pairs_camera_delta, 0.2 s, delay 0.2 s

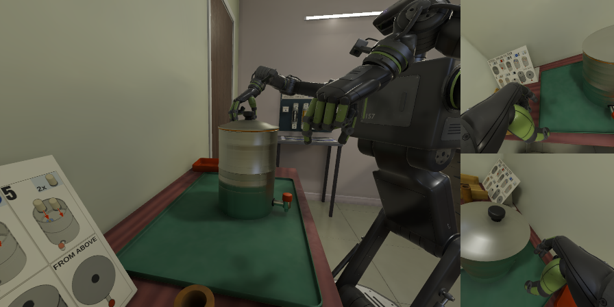R 58 -132 829, 3 100 5, -93 5 -36, 59, tips 15 9 124, 24 84 126, 6 84 125, -10 40 66, -22 39 59. L 190 -32 408, -6 91 41, 98 -2 18, 40, tips 15 -9 125, 15 -84 125, 6 -43 74, -10 -40 66, -21 -39 59. Base. Camera 359, 1 -97 -23

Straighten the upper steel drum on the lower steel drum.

R: position x=+0 y=+0 z=+0 thumb thumb_x=+0 thumb_y=+0 thumb_z=+0 index index_x=+0 index_y=+0 index_z=+0 middle middle_x=+0 middle_y=+0 middle_z=+0 ring ring_x=+0 ring_y=+0 ring_z=+0 little little_x=+0 little_y=+0 little_z=+0 | L: position x=+1 y=-1 z=-2 rotation rx=-0.4 ry=+0.0 rz=+0.0 grip=-1 thumb thumb_x=+0 thumb_y=+0 thumb_z=+0 index index_x=+0 index_y=+0 index_z=+0 middle middle_x=+0 middle_y=+0 middle_z=+0 ring ring_x=+0 ring_y=+0 ring_z=-1 little little_x=+0 little_y=+0 little_z=+0 | base forward=+0 left=+0 turn_left=+0.0
